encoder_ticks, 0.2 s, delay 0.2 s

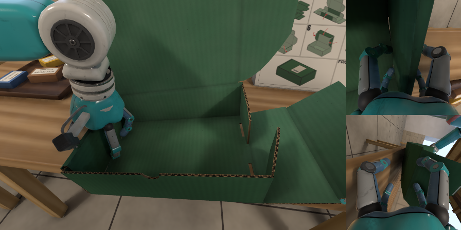R joints 7 52 -31 96 131 -65 -68, 319 -208 824, -6 97 -22, 53 22 82, 73, tips 0 -44 124, 44 0 123, 0 43 124, -44 0 123. L joints 51 38 -70 110 56 -96 33, 363 175 781, 1 16 -99, -72 69 10, 69, tips 0 44 123, 37 0 122, 0 -39 122, -44 0 123. Torso joints 450. Base. Head 7 42. Camera 159 10 1050, 74 9 -67, 12 -99 0
2123,2640,1692,3142,3539,1313,1273,73,0,-44,124,44,0,123,0,43,124,-44,0,123,2623,2484,1256,3296,2686,955,2428,69,0,44,123,37,0,122,0,-39,122,-44,0,123,450,0,0,2048,2127,2525

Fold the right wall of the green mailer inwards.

1977,2700,1735,3240,3581,1375,1264,75,0,-44,124,44,0,123,0,44,124,-45,0,123,2620,2476,1246,3281,2681,956,2427,85,0,44,123,57,0,124,0,-54,124,-45,0,124,450,0,0,2048,2128,2525
